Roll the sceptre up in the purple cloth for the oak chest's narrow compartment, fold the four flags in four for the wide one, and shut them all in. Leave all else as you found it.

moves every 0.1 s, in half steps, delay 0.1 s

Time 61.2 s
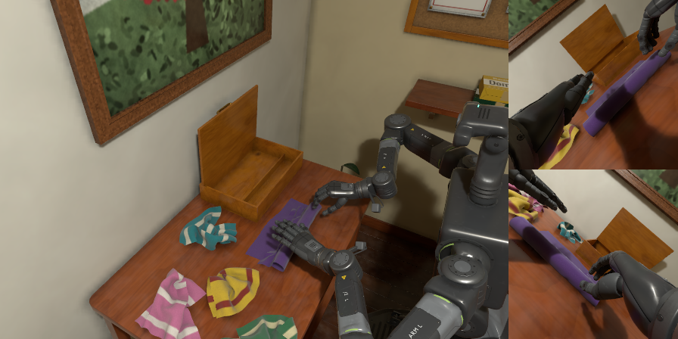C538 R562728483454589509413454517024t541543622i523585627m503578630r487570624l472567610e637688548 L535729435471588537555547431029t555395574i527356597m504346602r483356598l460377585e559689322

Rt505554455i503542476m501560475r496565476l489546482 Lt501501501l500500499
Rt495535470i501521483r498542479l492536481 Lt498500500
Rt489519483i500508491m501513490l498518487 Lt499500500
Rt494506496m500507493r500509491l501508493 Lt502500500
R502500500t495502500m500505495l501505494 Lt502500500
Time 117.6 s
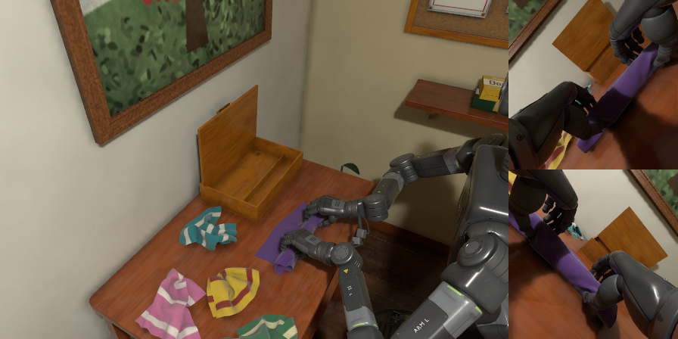C538 R554737476458587527415452521035t516521625i521573626m504568626r487563622l473564609e643714521 L533736445458587527554548431031t516478624i520429626m503434626r488439621l472437609e570708335

Rt500518496i500490498 Lt500479495i500514497
R498504504496500496500i500489498 L498504502496500496500
R496502504493500490500t500519496l500499500 L496502504493500490500
R494502506489500481500t500520495i500488497m501491497 L494502506487500481500m500509497r500501500e471474514
R492500507486500475500t500521494i500487497 L492500507484500475500
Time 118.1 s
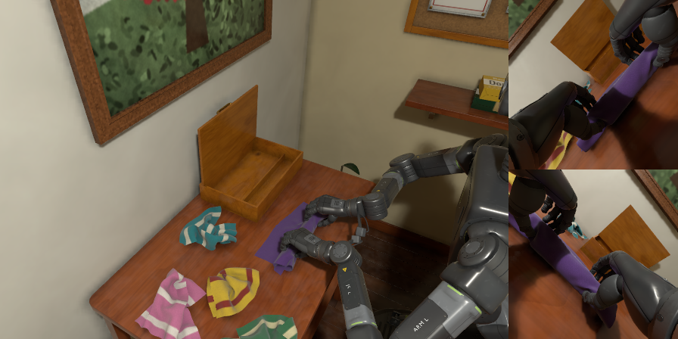C538 R554736476461589525413456522033t517522625i521572626m503567626r487562622l473564609e642714521 L533736445460588525556544430030t517477624i521429626m504434626r487439622l472438609e569707336

R492500507482500473500t500522494r500499500e480476507 L492500507482502473500
R494500508482498471500 L492500505482502471500t500479494i500514496r500501500
R494500508482498471500 L492502505480500471500r500501500l500501500
R494502508482500471500t499517496i500489498m500492498 L492502505480500471500t499480495i500513497r500501500
R492502507482500471500t499512497i500491498m500493498 L492504507480500471500t498485496i500511498m501506498
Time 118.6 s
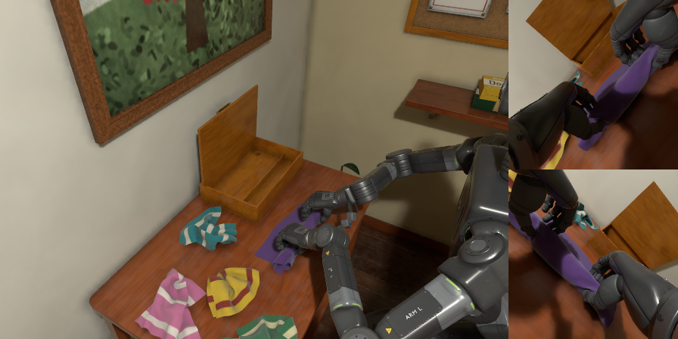C538 R552736477483598511406480527031t518523624i521572625m504567626r487561622l473563609e637708522 L531735446483598511563519425028t518477624i521431625m503436625r487440622l472438609e560699343

R492502507482498471500t498507499i500494500m500494499 L492506505482500473500t498490498i500507499m501504499
R494504508482498471500t498508498i500494499 L492506505480502471500t498492499i500506499
R494504506482500471500t498510498i500493499m501494498 L494506506480502471500t498491498
R494504506482500471500t498508499i500494499l500499500 L496506504480500471500t498493499
R496504506482500471500 L496508504480500471500
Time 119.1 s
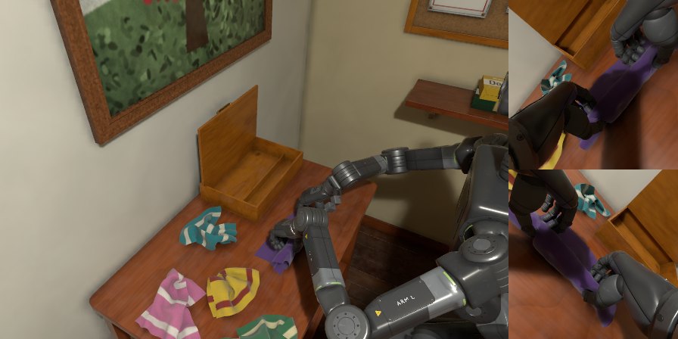C538 R550735478508600495404509528031t518522624i521571625m504565626r487561622l473563609e631704521 L529735447508600495564491424027t518476624i521432625m504436625r487441622l472439609e554694354

R496504506482500471500m500495499 L496508504480502471500
R496504506482500473500 L494506504482502473500
R494504506482498473500r500499500 L494506504482500473500
R494502506482498473500t498510498i500495499 L494506504482500473500r500501500
R494502506482500473500 L496506504482500473500t498492498
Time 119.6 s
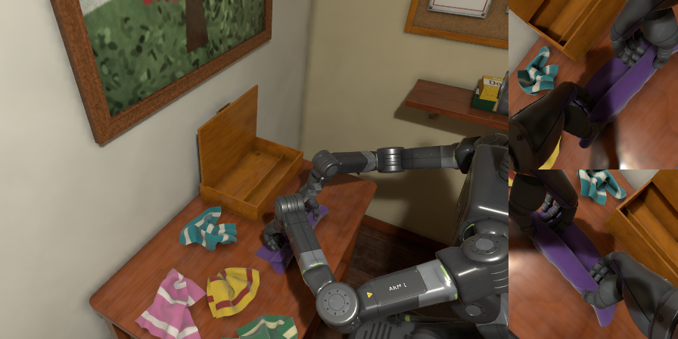C538 R549736479533592478411538524030t518522625i521570625m504565626r487561622l473562609e625701517 L528736448533592479558463428027t518477624i521433625m504437625r487441622l472439609e551691366

R494504506482500473500 L496506502480500471500
R496504506482500473500t498510498i500495499 L496506502480502471500
R496504506484500473500t499511498i500494499m500495498 L496508504482502473500
R496504504485500477500t499512497 L496506504485500479500
R498502502489500483500t499514497i500493499m500494498 L498504500489500483500
